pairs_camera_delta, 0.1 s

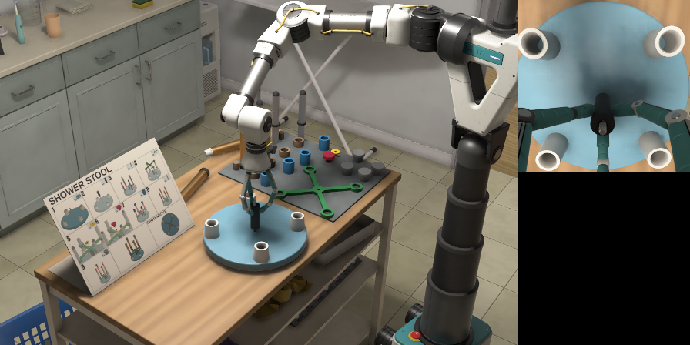R -10 109 2191, -1 86 51, 38 48 -79, 20, tips 0 -18 198, 13 7 198, -15 7 198. Base. Camera 1383, 0 -84 -54

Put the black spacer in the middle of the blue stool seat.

position x=+0 y=+12 z=+7 rotation rx=-0.2 ry=-0.1 rz=+0.1 grip=+1 thumb thumb_x=-1 thumb_y=+25 thumb_z=-9 index index_x=-29 index_y=-18 index_z=-15 middle middle_x=+34 middle_y=-21 middle_z=-18 | base forward=+0 left=+0 turn_left=+0.0
